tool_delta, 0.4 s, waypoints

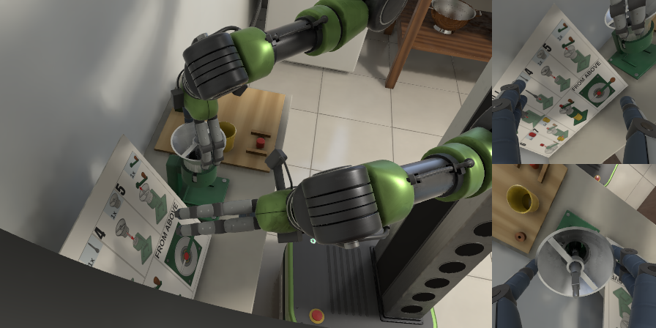R -44 600 554, 0 100 1, 43 1 -90, 92, tips 0 -55 145, 12 53 147, -12 55 146. L 0 554 353, -78 58 23, 61 62 49, 126, tips 0 75 145, 12 -74 147, -12 -74 147. Base. Camera 782, 6 77 64, 100 -7 0

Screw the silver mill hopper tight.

R498500498499499502510t500495500i500504500m500505500 L500500500500500500500 B500500500
